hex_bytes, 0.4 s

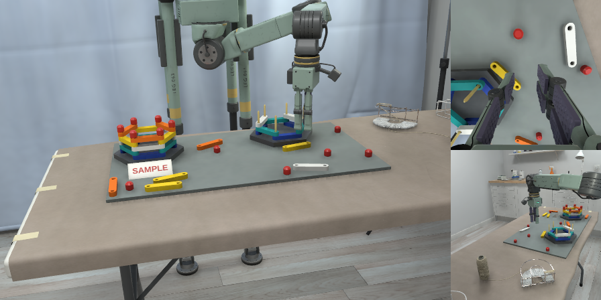R 194 362 1145, -1 100 1, -38 1 -93, 33. Base. Camera 470, -2 36 93, 100 4 0

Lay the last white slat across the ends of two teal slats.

94BB6D9EC7F27FD57BB93800800800
